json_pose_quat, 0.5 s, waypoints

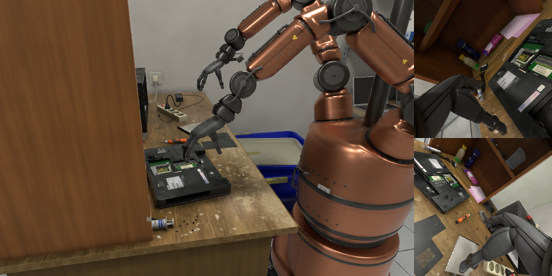R 414 -426 223, 0 0 -100, 100 0 0, 81, tips 13 -10 103, 18 89 104, 3 90 105, -11 90 102. L 594 -5 142, 0 0 -100, -100 0 0, 81, tips 13 10 103, 18 -89 104, 3 -89 105, -11 -90 102. Camera 803 627 483, -30 -86 -40, -94 33 0
{"right": {"position": [0.414, -0.426, 0.223], "rotation": [0.000, -0.707, -0.707, 0.000], "gripper": 0.081, "thumb": [0.013, -0.010, 0.103], "index": [0.018, 0.089, 0.104], "middle": [0.003, 0.090, 0.105], "ring": [-0.011, 0.090, 0.102]}, "left": {"position": [0.594, -0.005, 0.142], "rotation": [0.000, 0.707, -0.707, -0.001], "gripper": 0.081, "thumb": [0.013, 0.010, 0.103], "index": [0.018, -0.089, 0.104], "middle": [0.003, -0.089, 0.105], "ring": [-0.011, -0.090, 0.102]}}

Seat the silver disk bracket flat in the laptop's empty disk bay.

{"right": {"position": [0.414, -0.426, 0.214]}, "left": {"position": [0.594, -0.005, 0.133], "rotation": [0.000, 0.707, -0.707, 0.000]}}
